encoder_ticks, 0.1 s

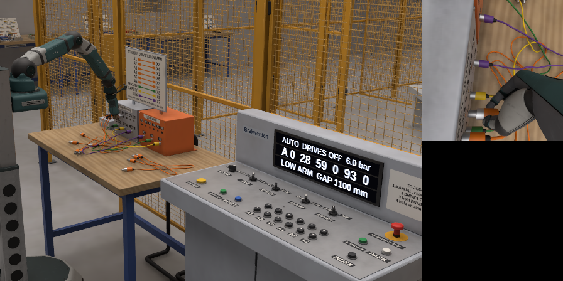R joints -18 64 77 30 144, 670 210 985, 46 52 -72, -38 -61 -69, 4, tips 10 33 123, 16 58 125, 6 45 63. Torso joints 867. Base. Camera -904 -2778 1824, 58 76 -28, 80 -60 2
1840,2781,2920,2392,3691,4,10,33,123,16,58,125,6,45,63,867,0,0,2048

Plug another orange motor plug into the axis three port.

1839,2780,2920,2393,3691,0,16,57,114,21,35,114,6,45,63,867,0,0,2048
